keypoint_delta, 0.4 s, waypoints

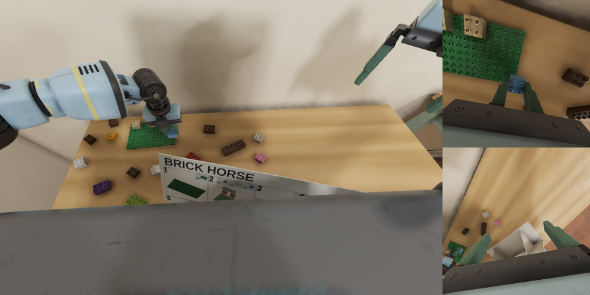R 324 198 236, 0 100 0, 80 0 -60, 110. L -191 491 352, 1 100 0, 99 -1 10, 31. Base. Head -3 60. Camera 549, 0 87 50, 100 0 0

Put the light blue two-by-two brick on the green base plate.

R500499500 L482518505469500497530499502 B500500500
